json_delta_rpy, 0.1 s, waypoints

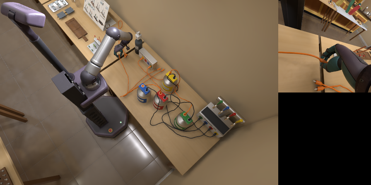R 444 205 897, -6 -10 -99, -90 44 1, 10, tips 15 37 124, 24 61 126, 7 61 125, -10 41 57, -21 41 52. Base. Camera 5 -672 2332, 22 29 -93, 78 -63 -1

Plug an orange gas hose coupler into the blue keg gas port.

{"arm": {"position": {"x": -35.2, "y": -105.4, "z": 66.4}, "rotation": {"roll": -18.0, "pitch": 8.7, "yaw": 8.5}, "grip": 0.00, "thumb": {"thumb_x": 3.2, "thumb_y": 29.5, "thumb_z": -13.6}, "index": {"index_x": -3.0, "index_y": -16.2, "index_z": -6.3}, "middle": {"middle_x": -1.4, "middle_y": -14.8, "middle_z": -7.2}, "ring": {"ring_x": 0.2, "ring_y": 1.7, "ring_z": -1.2}, "little": {"little_x": 0.8, "little_y": -0.9, "little_z": 0.6}}, "base": {"forward": 0.4, "left": 0.7, "turn_left": 0.0}}
